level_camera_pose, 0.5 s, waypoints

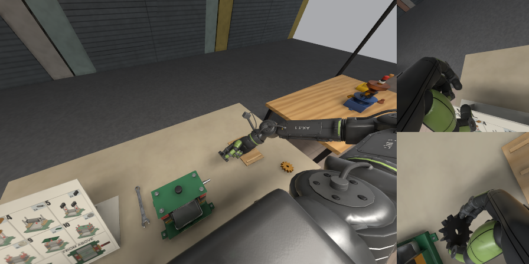R 125 529 339, -77 38 -52, -1 80 61, 40, tips 15 18 124, 23 73 125, 6 72 125, -10 42 56, -22 42 51. L -479 263 109, 0 100 0, 88 0 -47, 14, tips 17 -26 106, 17 -68 107, 6 -43 74, -10 -40 66, -21 -39 59. Base. Head -28 47. Camera 1423, 0 73 68, 100 0 0
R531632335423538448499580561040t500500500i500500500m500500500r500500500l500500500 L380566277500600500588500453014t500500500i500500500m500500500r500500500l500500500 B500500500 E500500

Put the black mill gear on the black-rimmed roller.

R517628326410501457485593534025t503536489i499481495m499483494 Li499500501
